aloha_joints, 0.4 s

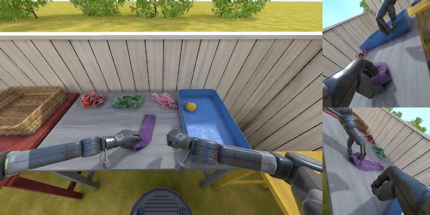R joints 45 47 -75 135 16 -60 50, 350 -46 861, 19 16 -97, 75 62 24, 0, tips 14 40 123, 22 48 125, 5 49 124, -13 51 122, -28 53 109. L joints 59 67 -97 119 24 -11 38, 380 155 805, 20 -26 -94, -58 75 -33, 36, tips 15 -21 125, 21 -72 125, 4 -72 125, -12 -73 122, -28 -75 109. Torso joints 293. Base. Head 0 43. Camera 93 1 1386, 70 0 -71, 0 -100 0
[1.033, 1.173, -1.687, 2.080, 0.427, -0.197, 0.659, 0.38, 0.015, -0.021, 0.125, 0.021, -0.072, 0.125, 0.004, -0.072, 0.125, -0.012, -0.073, 0.122, -0.028, -0.075, 0.109, 0.786, 0.820, -1.306, 2.363, 0.284, -1.047, 0.876, 0.00, 0.014, 0.040, 0.123, 0.022, 0.048, 0.125, 0.005, 0.049, 0.124, -0.013, 0.051, 0.122, -0.028, 0.053, 0.109, 0.293, 0.000, 0.000, 0.000, 0.000, 0.750]

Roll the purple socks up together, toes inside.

[0.990, 1.174, -1.648, 2.077, 0.394, -0.187, 0.672, 0.27, 0.015, -0.027, 0.125, 0.021, -0.068, 0.125, 0.004, -0.067, 0.125, -0.012, -0.068, 0.122, -0.028, -0.070, 0.109, 0.786, 0.820, -1.306, 2.363, 0.284, -1.047, 0.876, 0.00, 0.014, 0.043, 0.122, 0.022, 0.051, 0.125, 0.005, 0.049, 0.124, -0.013, 0.050, 0.122, -0.028, 0.054, 0.109, 0.293, 0.000, 0.000, 0.000, 0.000, 0.750]
